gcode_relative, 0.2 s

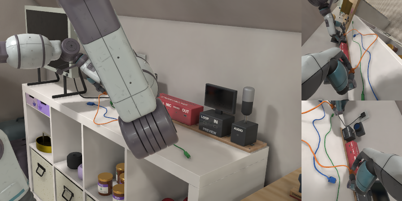R 596 -21 97, 28 -42 -86, 87 49 4, 5, tips 24 40 133, 28 74 135, 9 56 78. L 635 290 82, 58 -2 -82, -4 100 -4, 5, tips 25 -40 133, 27 -75 135, 8 -56 78. Camera -396 -849 493, 73 63 -28, 66 -75 3

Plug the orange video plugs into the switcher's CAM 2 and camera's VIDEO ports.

T1 G91 G1 X13.1 Y9.2 Z4.1 A-0.1 B-0.3 C8.1 S0.0
T2 G91 G1 X12.9 Y-7.3 Z5.3 A-0.1 B-0.2 C-1.6 S0.0
